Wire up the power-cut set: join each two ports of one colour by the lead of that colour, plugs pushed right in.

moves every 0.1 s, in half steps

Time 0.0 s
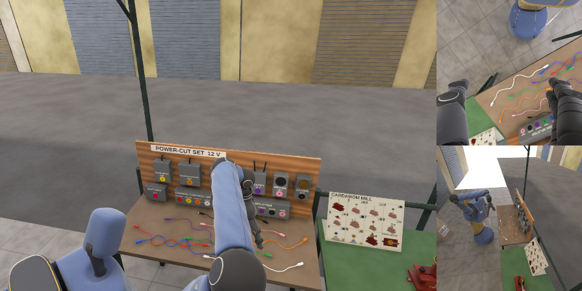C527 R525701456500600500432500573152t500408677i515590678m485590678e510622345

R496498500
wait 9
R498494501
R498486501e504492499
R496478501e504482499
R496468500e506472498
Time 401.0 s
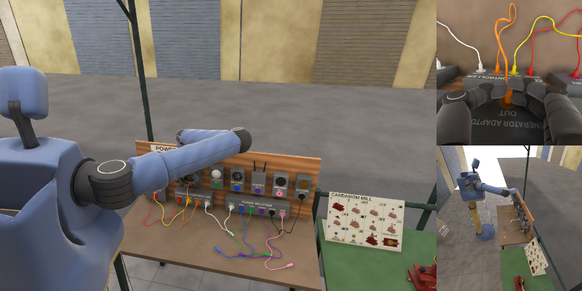C527 R452745600503599513403500523002t500485659i515505660m485513661e524627520

R500500500
hold
hold
hold
R500498500500502500500
R503498501
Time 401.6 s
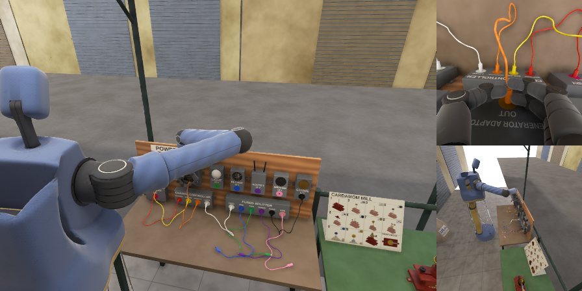C527 R452746600503599513403500523002t500485659i515505660m485513661e524627520

hold
R504498500t500510493i500494494m500490494
Rt500500498i500506498m500500497
Rt500493501i500514500m500506499
R501498502t500492502i500512500m500507500
Rt500493501i500512501m500506500
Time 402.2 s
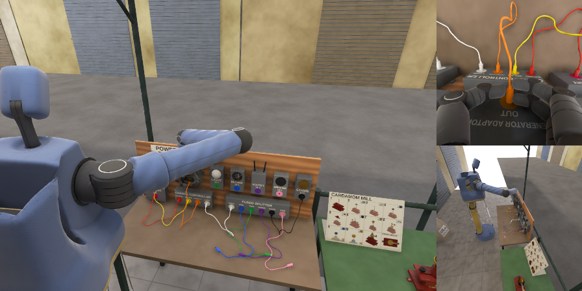C527 R453746601503599513403500523014t500480659i515516660m485518660e524627519

Rt500497500i500505500
Rt500500499m500501500
hold
Rm500499500
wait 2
R499494496
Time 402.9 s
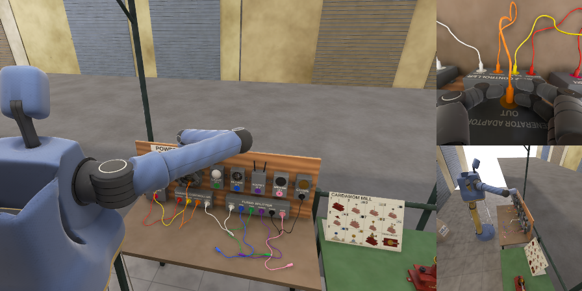C527 R453746601503599513403500523020t500478658i515521660m485521660e524627519

R496476489
R494460479502498499500
R499466455502494499500
R510486427500488500500
R520508404498482501500e549506433
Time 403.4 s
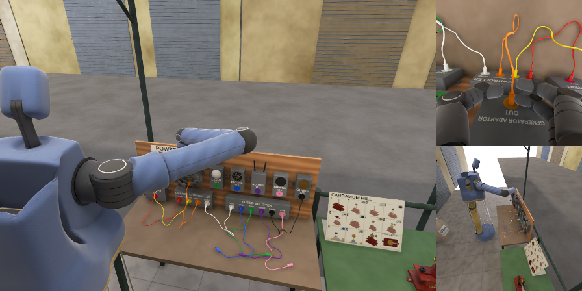C527 R454740592503599514402500519020t500478658i515521660m485521660e530625513

R525524391498480501500e556510419
R531532389500478500500e557512411
R535536389500474500500t500499500m500501500
R544536394498472501500
R549540396498470501500t500498500i500501500
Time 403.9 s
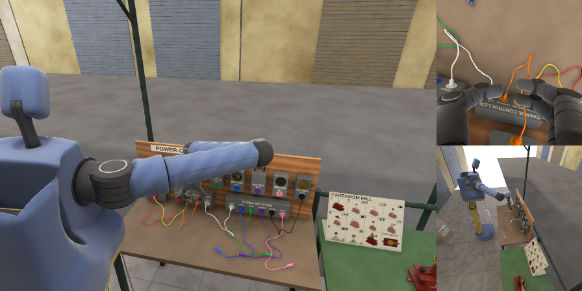C527 R462748565500599515400500499021t500478658i515521660m485521660e544628489

R556542402498468501500m500501500
R560546407500466500500t500498500i500502500m500502500
R566548411500466500500e536504380
R568548412500464500500t500498500i500502500m500502500e529498383
R567548413500464500500t500499500
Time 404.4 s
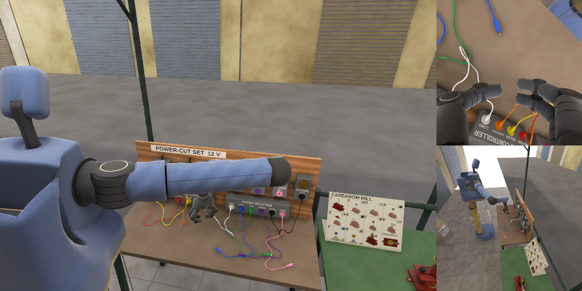C527 R481762538496599513406500465025t500475658i515523660m485523660e554631458

R567548413501464502500t500498500i500502500m500502500
R567546415501464502500
R567550415500466500500i500502500
R557564426500470500500i500501500
R544574442500476500500
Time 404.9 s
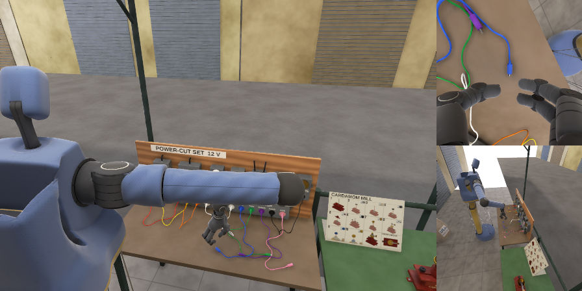C527 R499777516491599511422500438029t500473658i515525660m485525660e557631432

R526568468500486500500
R510554487
R499528498
R497506497
hold
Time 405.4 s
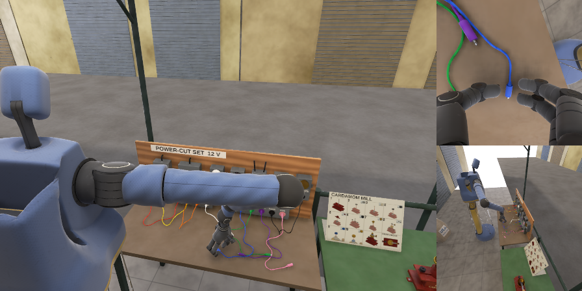C527 R503790512490599510426499433029t500473658i515525660m485525660e557633433

hold
hold
hold
hold
hold
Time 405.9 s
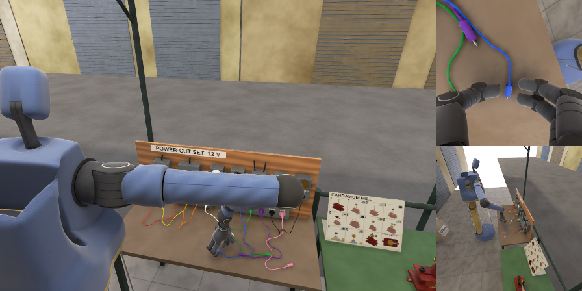C527 R502789511490599511426500433029t500473658i515525660m485525660e557633433

R497496499
R498496501
hold
hold
hold
R494504500499504498500t500501500i500499500m500499500
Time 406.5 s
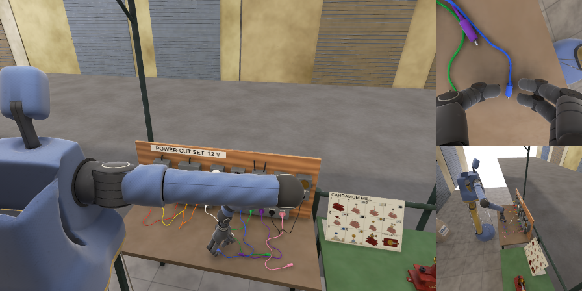C527 R502789512490599511426500433029t500473658i515525660m485525660e557633433

R492512501499506498500t500504499i500497499m500497499
R493516503500506500500t500501500i500499500m500499500
R496514501502506499500t500503499i500498499m500498499e498500518
R497512499t500502500i500497500m500497500e499500513
R497508499t500501500i500499500m500499500
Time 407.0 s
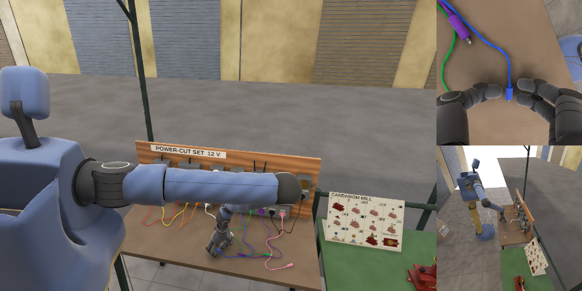C527 R502793513491599511423500437025t500476658i515523660m485523660e556634438

R498508494t500503499i500497499m500497499
R497506499t500499500i500500501m500499500
R497502499t500502499i500497499m500497499
Rt500505498i500495499m500495498
Rt500506498
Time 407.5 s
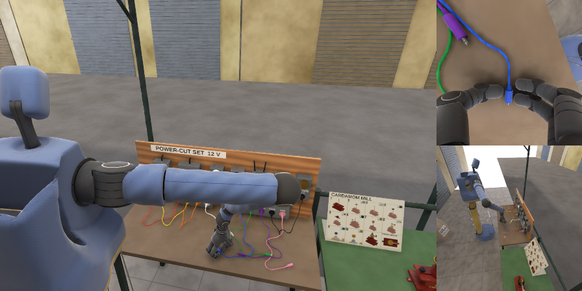C527 R501795513492599511423501437017t500479657i515519658m485519659e556635439

Rt500505498i500496499m500496499
Rt500505499i500496499m500496499
Ri500496499m500496499
Rt500501504i500498503m500498503
Rt500496503i500498503m500503503
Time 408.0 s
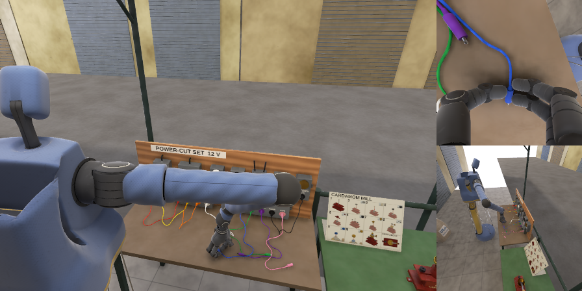C527 R501795513491599511423501437007t500485656i515513658m485515658e556635439

Ri500498502m500503502
Ri500496501
Rt500498500i500496500
Ri500496501
Ri500496501
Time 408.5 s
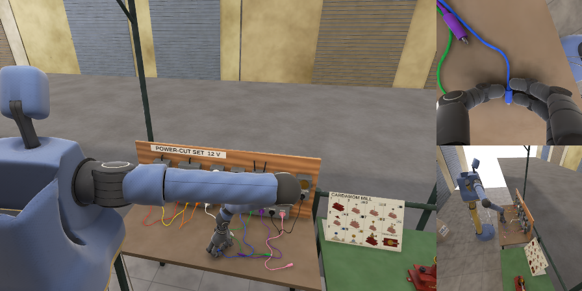C527 R501795513492599511423501437010t500481658i515509659m485518660e556635439

Ri500496501
Ri500496501
Rt500503499i500500501m500499499
Rt500506498i500498499m500496498
Rt500509496i500496497m500493497
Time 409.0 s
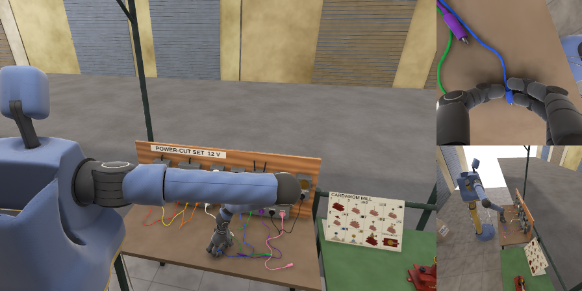C527 R501795513492599511423501437006t500482658i515505660m485517660e556635439

Rt500509496i500495497m500493497
Ri500494497m500493497
hold
Rt500507497
hold
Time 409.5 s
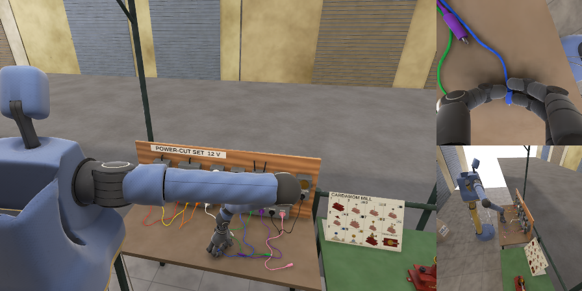C527 R501795513492599511423501437003t500484657i515505659m485515659e556635439

hold
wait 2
R499474498
R500446500500504500500
R504416500500514500500t500505498i500495497m500495498
R510396504500526500500t500506497i500494497m500494498
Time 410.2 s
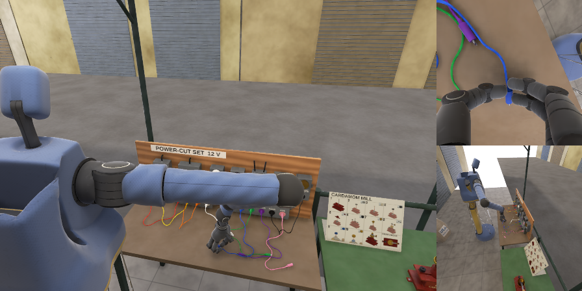C527 R502785513492599512420501440003t500485658i515506660m485515660e557632432

R516386507498534501500t500507497i500493497
R517386510498538501500t500508496i500493496m500493497
R517388517498540501500i500492496
R520390524500542500500m500492496
R526400543500546500500
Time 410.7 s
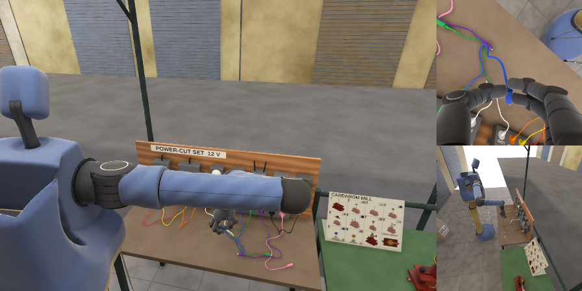C527 R508755517496599514404500471003t500485658i515505660m485515660e557625418

R530414564498548501500
R534444585498546501500
R536474600497542499500
R533500605499536498500e501502599
R529512605500532500500
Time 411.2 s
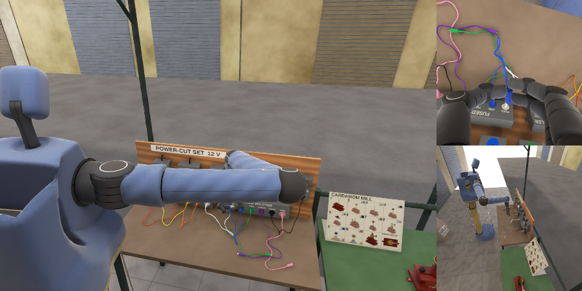C527 R517744539500599514401499511003t500485658i515505661m485515660e557625434

R528510598502526499500
R524506587501520497500
R517500569501514497500
R511496554502508499500
R510494548502504499500t500507497i500493496m500494497e493496542
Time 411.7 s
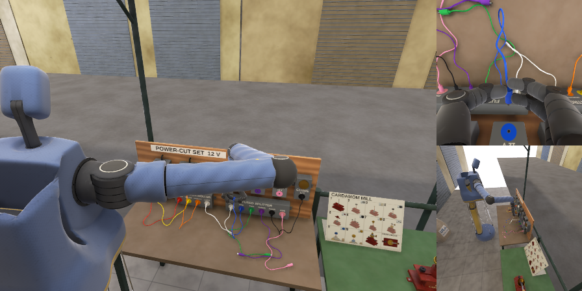C527 R523746560502599513404499527003t500485658i515505661m485515660e555626453

R511492545t500506498i500494497m500495498
R509490544
R506490536t500506497
R502492521m500494497
hold
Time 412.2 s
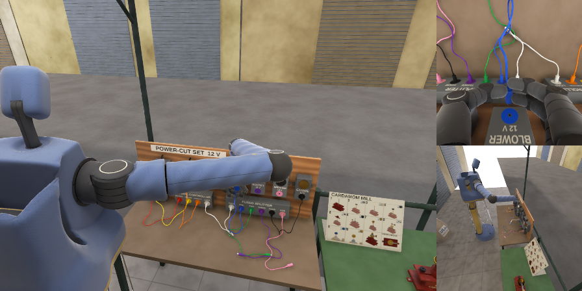C527 R526745572503599514404499528003t500485659i515506661m485515661e553625462

R499496496
hold
hold
hold
hold
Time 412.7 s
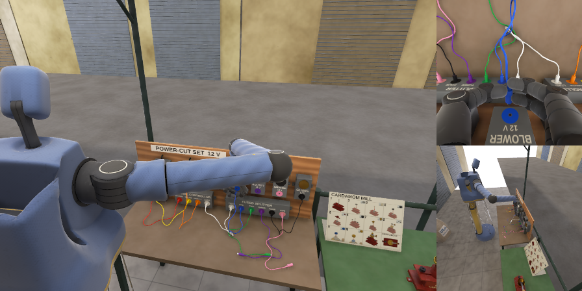C527 R526745572503599514404499528003t500485659i515506661m485515661e553625462

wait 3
R497496499
R497496503
R499498507
R499498509497500499500
R497496510
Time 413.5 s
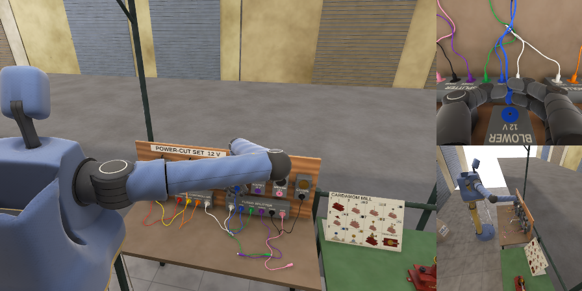C527 R527745574503599513404499528003t500485659i515506661m485515661e553625464

R497496510
R499496509
R499496509
R499496509
R499498509498500501500
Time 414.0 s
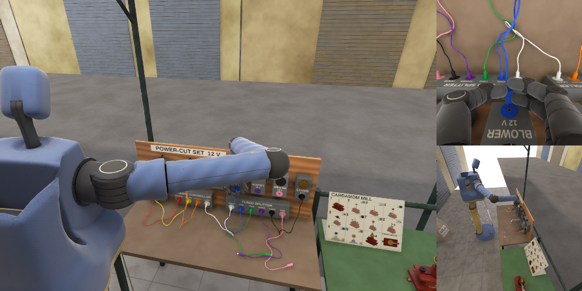C527 R527745577503599513404499528003t500485659i515506661m485515661e552625467

R497496510
R497496510
R499496509
R501496508
R502496510
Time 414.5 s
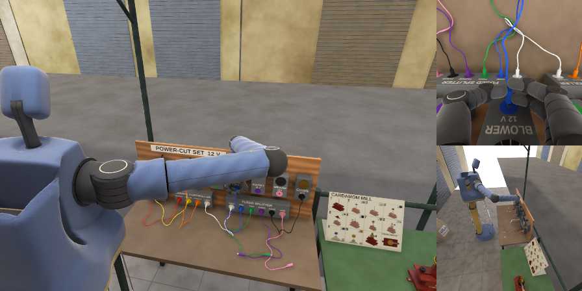C527 R528745580503599512404499528003t500485659i515506661m485515661e551626470

R500496511
R499496509
R499496509
R497496497t500508496i500492495m500493496
hold
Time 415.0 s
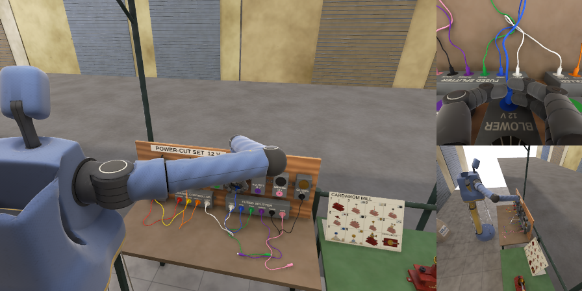C527 R528745581503599512404499528003t500485659i515505661m485515661e551626471

hold
hold
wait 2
Rt500509495i500491495m500491496
R497494499499500498500t500514491i500488492m500487493
Rt500515491i500487492
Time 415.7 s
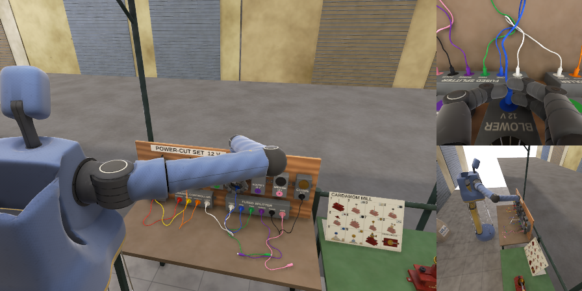C527 R528745581503599512404500528001t500486659i515504660m485515660e551626472

R496496501t500514491
R496496501t500512493i500490494m500489495
R497494503t500513492i500489493m500488494
R499494507499500498500t500515491i500488492m500487493
R499496509i500487492m500486493
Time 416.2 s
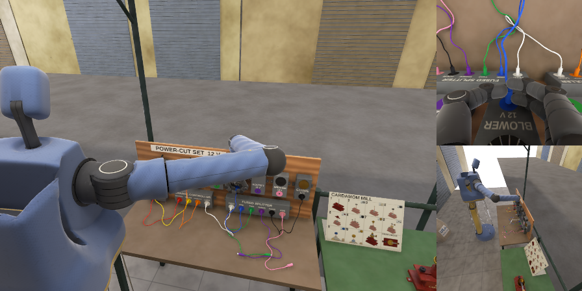C527 R528745582504599511404501528001t500486659i515504661m485514661e550626473

R500496511
R501496513
R501496513t500516490
R501494514
R501496519
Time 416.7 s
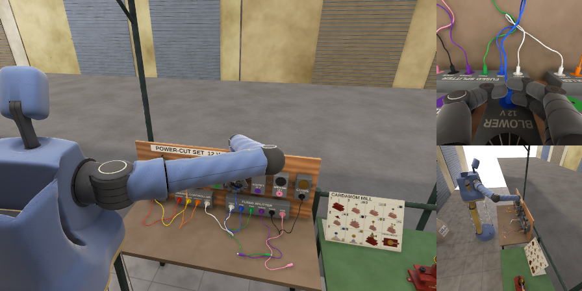C527 R528745583504599511404501528001t500486659i515504661m485514661e550626475

R498498501500500500500
R497496499
hold
hold
hold
hold
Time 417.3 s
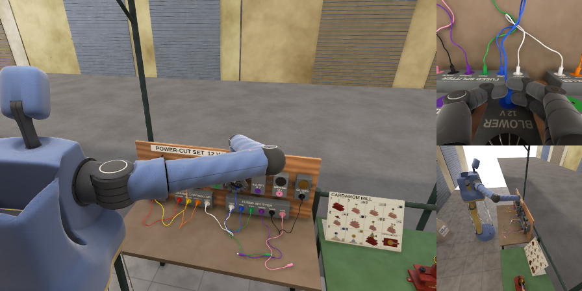C527 R528745583504599511404501528001t500486659i515504661m485514661e550626474

R497496499
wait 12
Rm500486492
Rt500510493i500494494m500490494
Rt500500497i500507498m500499497
Rt500493500i500514500m500505499
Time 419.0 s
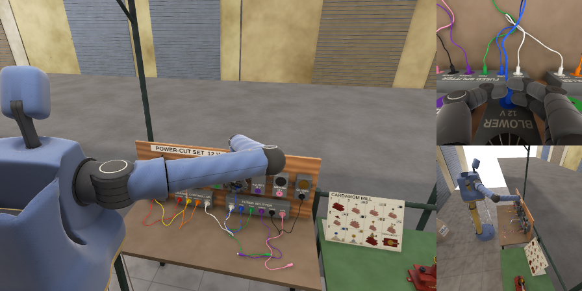C527 R528745583504599511404501528002t500485659i515506660m485514661e550626474

Rt500492500i500515500m500507499
Rt500492501i500513500
Rt500497500i500506500m500503500
hold
hold
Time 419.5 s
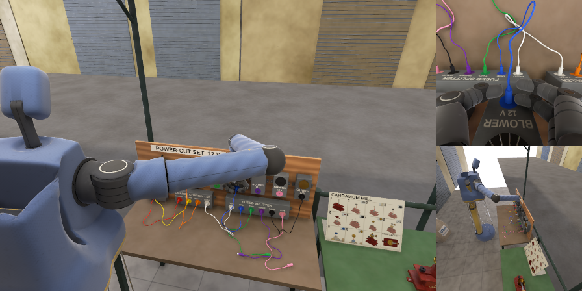C527 R528745583504599511404501528021t500477658i515521660m485521660e550626474

Ri500499500
hold
hold
R497492497
R496474491
R494460481500498500500
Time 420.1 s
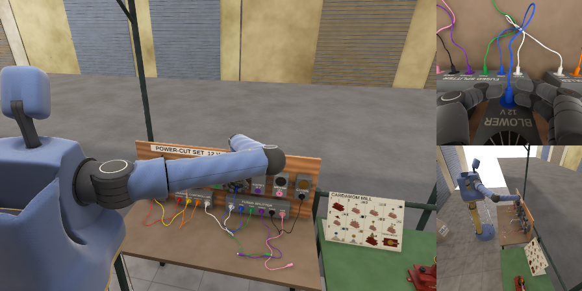C527 R528743582504599511404501528021t500477658i515520660m485521660e550626473

R492470452500488500500
R490490422500478500500
R495514396501468502500
R495530386501460502500i500501500
R498542380501454502500
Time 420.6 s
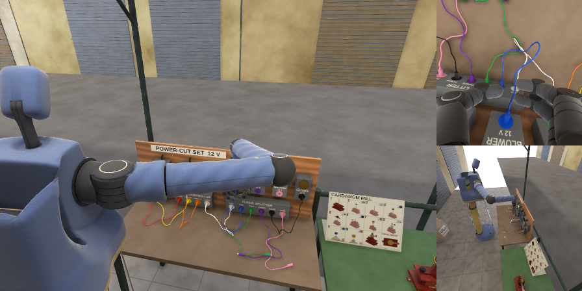C527 R527742564502599512400501509021t500477658i515520660m485521660e555626452

R502546385500450500500t500499500m500501500
R505548395500446500500i500501500
R506550403501444502500t500498500i500502500m500502500
R512552411501442502500
R516550421501442502500t500498500i500502500m500502500
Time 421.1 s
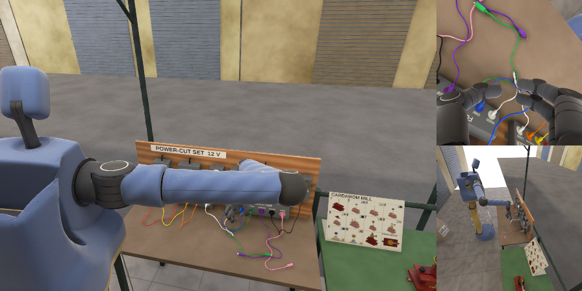C527 R529757534495599512410501456024t500476658i515523660m485522660e557627428

R515550425501442502500
R515550425501442502500t500498500i500502500m500502500
R513550426501442502500
R513552426501444502500i500502500m500502500
R511568431500448500500i500501500
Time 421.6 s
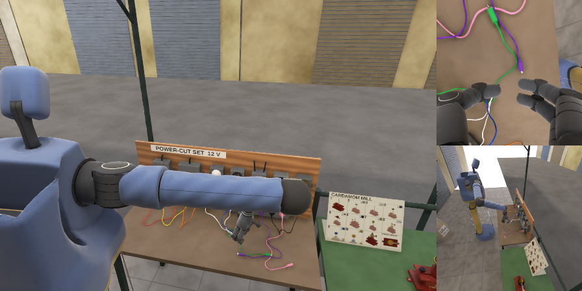C527 R533772514488599508446500416029t500474658i515525660m485525660e557626418

R512580444500456500500
R506572467500472500500
R501554487
R499528496
hold
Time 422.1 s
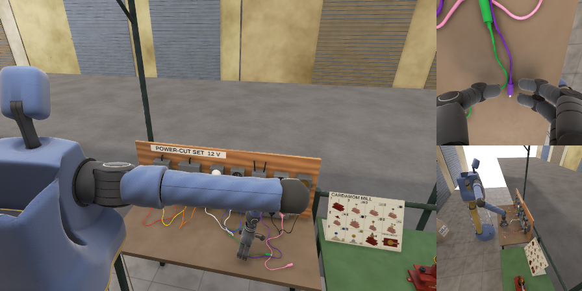C527 R535789506487599505465500406030t500473658i515525660m485526660e557629422

R497496497
hold
hold
hold
hold
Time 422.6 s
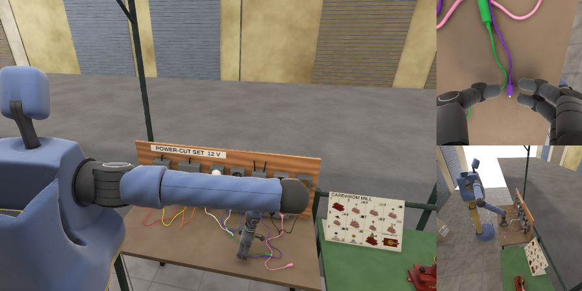C527 R535789506487599505465500406030t500473658i515525660m485526660e557629422

hold
R496496500
hold
hold
hold
R488498503500498500500i500499500m500499500
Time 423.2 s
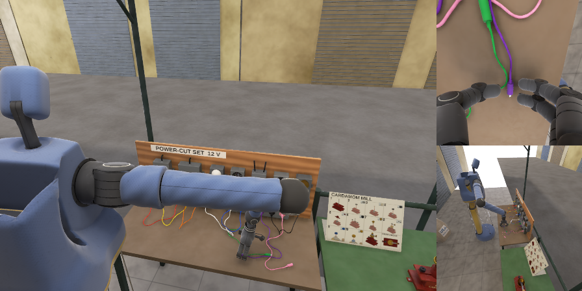C527 R535789506487599505465500406030t500473658i515525660m485526660e557629422

R476500505i500499500m500499500
R466504507500496500500t500503499i500498499m500498499
R466506507500496500500t500502500i500498500m500498500
R474510504t500502499i500498499m500498499
R484512502500498500500t500504499i500497499m500497499
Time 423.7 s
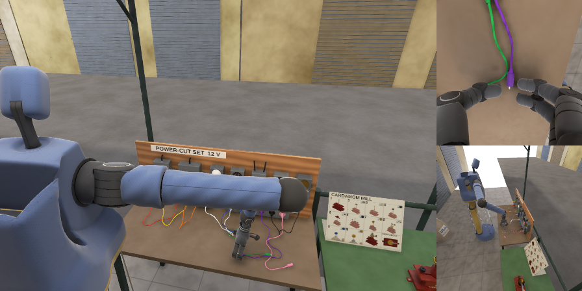C527 R529791508487599504468500405026t500475658i515523660m485524660e557631426

R493508499t500500501i500499500m500499500
Rt500499501i500501501m500500501
Rm500501501
hold
hold
R497498499
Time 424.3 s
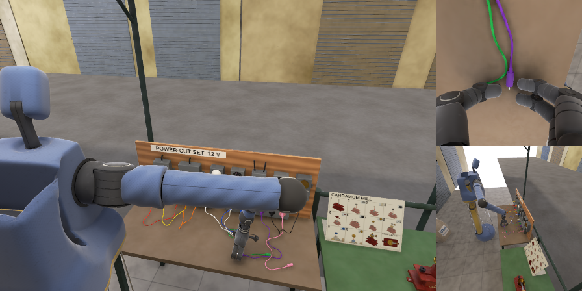C527 R527792508487599504468500405025t500475658i515523660m485523660e557632427

R497502499
R497506499
R497506499
R499506498
R499508498
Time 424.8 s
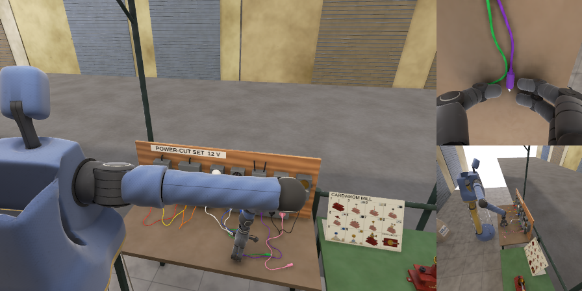C527 R527794508487599504468500405025t500475658i515523660m485523660e557633428

R497508499
R497496499
hold
hold
hold
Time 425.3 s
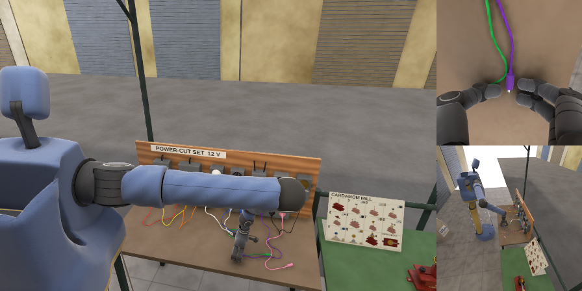C527 R527795508487599504468500405025t500475658i515523660m485523660e557633428

hold
Ri500500501
hold
R503496497
R507496497
R515498494502500499500
R518498491
R520498490
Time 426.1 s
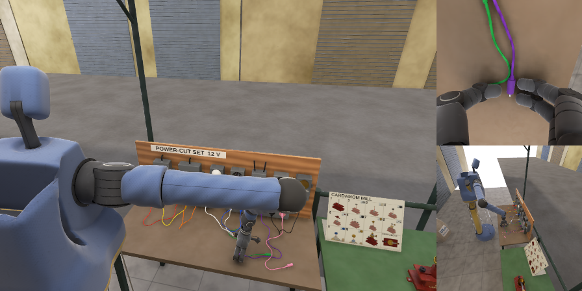C527 R531795507487599505469500405025t500475658i515523660m485523660e557632427

R520498490
R516498491500502500500
R509498494
R504498499
Ri500501501
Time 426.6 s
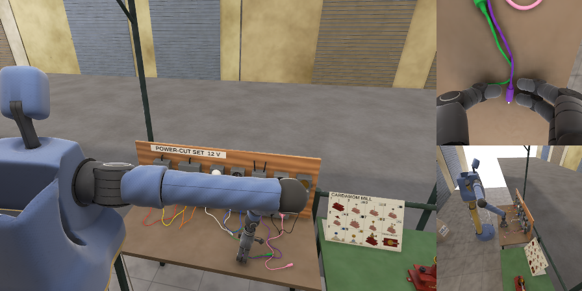C527 R534795505487599505468500405025t500475658i515523660m485523660e557632425

R497498499
hold
hold
R499498496
R500498494
R500498494
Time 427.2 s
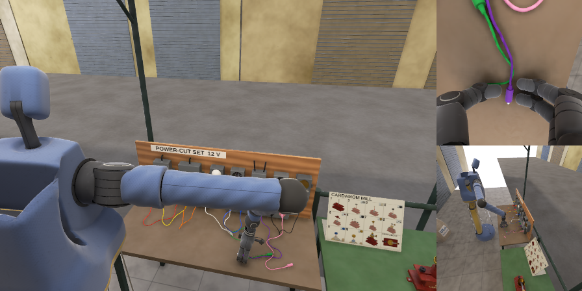C527 R535795505487599505468500405025t500475658i515523660m485523660e557631425

Ri500502501
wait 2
Rt500505500i500496500m500495500
Ri500495500
Rm500495500
Rt500503500i500495500m500495500
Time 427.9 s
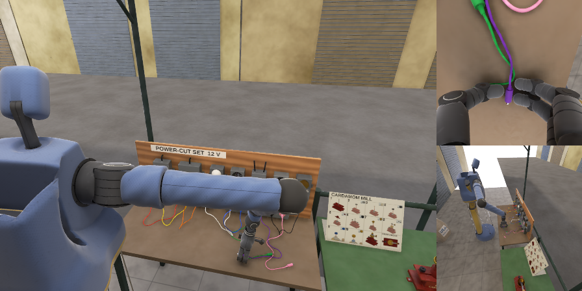C527 R535795505487599505468500405016t500479658i515518660m485518660e557631425

Rt500503500i500495500m500495500
Rt500503500i500495500m500495500
Rt500504500i500495500m500495500
Rt500504500i500495500m500495500
Rt500505500i500495500m500500501
